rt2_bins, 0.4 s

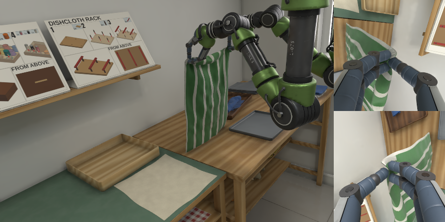R 521 -148 451, 66 -4 -75, -75 4 -66, 0, tips 0 -9 145, 12 6 147, -12 5 147. L 522 147 451, 67 4 -74, 74 4 67, 0, tips 0 7 145, 12 -6 146, -12 -5 147. Base. Camera -183 953 635, 69 -63 -35, -70 -70 -12

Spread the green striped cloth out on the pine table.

0 128 128 152 128 128 128 254 128 128 128 128 128 128 128 128 128 128 127 151 128 128 128 255 128 128 128 128 128 128 128 128 128 128 128 128
